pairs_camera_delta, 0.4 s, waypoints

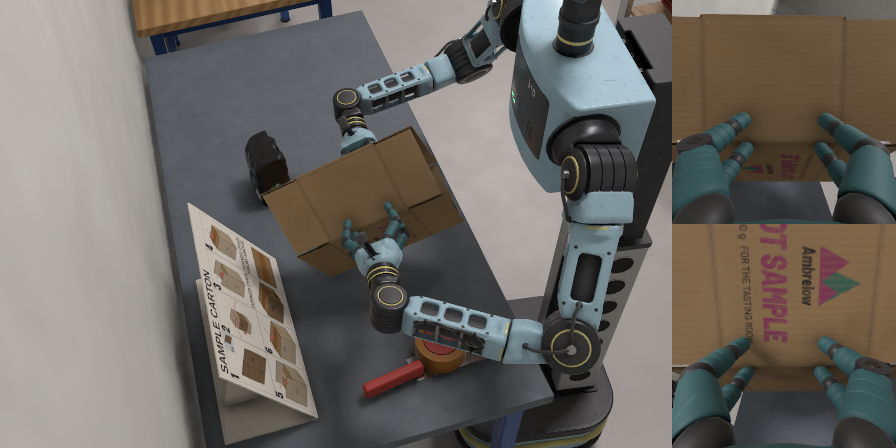R 71 -92 1609, 20 81 -56, -89 39 24, 70, tips 19 -43 131, 19 43 131, -19 43 131, -19 -43 131. L 71 -2 1465, -10 -68 73, 89 -39 -24, 69, tips 19 43 131, 19 -43 131, -19 -44 131, -19 43 131. Base. Camera 2192, -7 -63 -77

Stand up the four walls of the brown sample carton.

R: position x=+7 y=-4 z=-35 rotation rx=+1.5 ry=+16.9 rz=-10.6 grip=+1 thumb thumb_x=+0 thumb_y=+0 thumb_z=+0 index index_x=+0 index_y=+0 index_z=+0 middle middle_x=+0 middle_y=+1 middle_z=+1 ring ring_x=+0 ring_y=+1 ring_z=+1 | L: position x=-13 y=-2 z=-17 rotation rx=+3.4 ry=+15.7 rz=-11.2 grip=+1 thumb thumb_x=+0 thumb_y=+0 thumb_z=+0 index index_x=+0 index_y=+0 index_z=+0 middle middle_x=+0 middle_y=-1 middle_z=+1 ring ring_x=+0 ring_y=-1 ring_z=+1 | base forward=+0 left=+0 turn_left=+0.0
